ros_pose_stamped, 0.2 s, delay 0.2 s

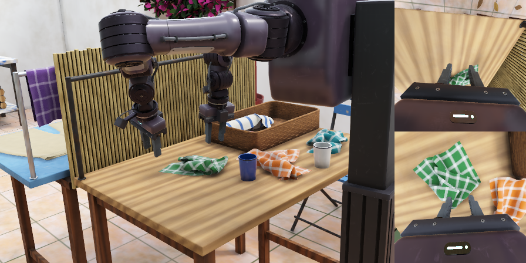R 449 -63 112, 17 -3 -99, -36 -93 -4, 40. L 459 218 158, 22 -29 -93, 96 -13 26, 40. Camera -448 1068 583, 62 -72 -29, -77 -64 -5
right_pose: {position: {x: 0.4488, y: -0.0630, z: 0.1118}, orientation: {x: -0.980, y: 0.183, z: -0.084, w: 0.002}}
right_gripper: {position: 0.0403}
left_pose: {position: {x: 0.4594, y: 0.2177, z: 0.1585}, orientation: {x: 0.751, y: 0.634, z: -0.011, w: 0.183}}
left_gripper: {position: 0.0401}

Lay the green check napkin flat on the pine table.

right_pose: {position: {x: 0.4658, y: -0.1065, z: 0.1212}, orientation: {x: -0.948, y: 0.308, z: -0.074, w: 0.010}}
left_pose: {position: {x: 0.4592, y: 0.2178, z: 0.1585}, orientation: {x: 0.751, y: 0.634, z: -0.011, w: 0.183}}
